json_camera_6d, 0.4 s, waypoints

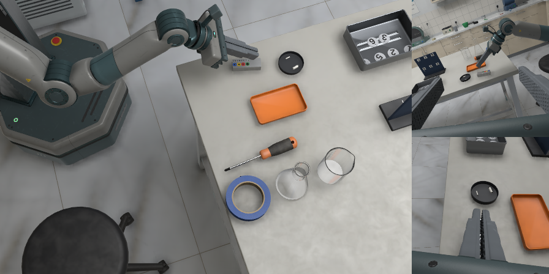R 125 -226 1189, 78 11 61, 14 93 -35, 3. L -55 -718 1164, 27 95 -15, -95 29 10, 128. Camera 1113, -1 -35 -94
{"right": {"position": [0.125, -0.226, 1.189], "rotation": [0.606, -0.356, -0.712, 0.139, 0.928, -0.346], "gripper": 0.003}, "left": {"position": [-0.055, -0.718, 1.164], "rotation": [-0.141, -0.117, -0.983, -0.952, 0.290, 0.102], "gripper": 0.128}}

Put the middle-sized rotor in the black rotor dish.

{"right": {"position": [0.226, -0.225, 1.209], "rotation": [0.588, -0.367, -0.721, 0.151, 0.926, -0.347], "gripper": 0.000}, "left": {"position": [-0.054, -0.718, 1.164], "rotation": [-0.142, -0.116, -0.983, -0.952, 0.289, 0.104], "gripper": 0.128}}
